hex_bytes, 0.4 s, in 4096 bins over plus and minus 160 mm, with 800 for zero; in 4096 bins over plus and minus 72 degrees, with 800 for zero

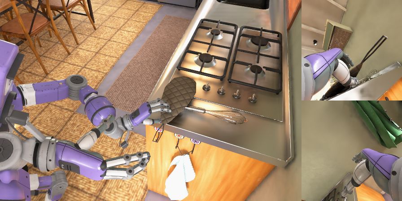R -52 396 259, 73 17 66, 65 11 -75, 96, tips 15 -12 123, 21 106 124, 4 106 125, -13 107 122. L 59 688 555, 95 26 19, -24 96 -11, 41, tips 15 -19 125, 21 -75 125, 4 -75 125, -12 -76 122. Camera 1650, 0 74 68, 100 0 0

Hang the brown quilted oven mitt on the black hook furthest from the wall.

800800800800800800000800800800800800800800800800800800800800800800800800800B037FE7B280080083980080084180080084A801
